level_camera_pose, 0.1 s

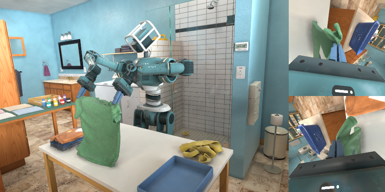R -408 223 1160, -41 73 -54, 45 68 58, 2. L -160 225 964, -42 73 -54, -46 -68 -57, 3. Base. Camera 1382, -1 20 98, 100 5 0
R398556540459573446545568558002 L460556491458573446454432443003 B500500500

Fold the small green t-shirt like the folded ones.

R402561545461577449547564561000 L464561496460577450452436440000
